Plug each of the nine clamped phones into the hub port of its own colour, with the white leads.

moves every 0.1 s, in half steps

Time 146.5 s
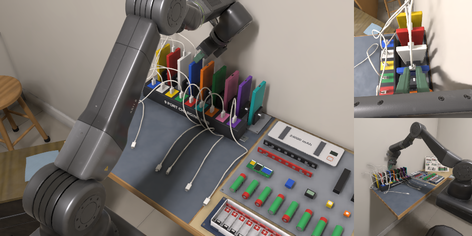C541 R512666516454581535561500580011e485577430

R498500499
hold
hold
R500496496
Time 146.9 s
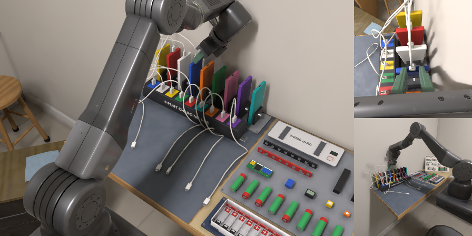C541 R512666517454582535561500580023e485577430

R506484487
R509474478
R497462456
R477454433498502499500
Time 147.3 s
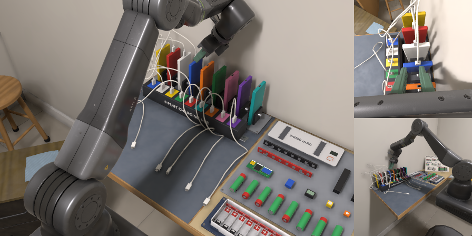C541 R512660510454582535561500579023e484572427

R452454412484512496500
R434460400466522492500
R426468392450532488500
R432478386440538486500
